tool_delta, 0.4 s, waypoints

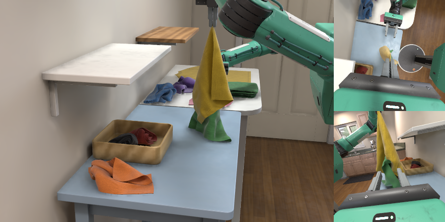R 182 335 1536, -21 0 -98, -98 1 21, 45. L 158 129 1390, 7 93 36, 98 1 -20, 2. Base. Camera 1328, 0 31 95, 100 -1 0

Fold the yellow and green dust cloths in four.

L500500500500500500503 B500500500
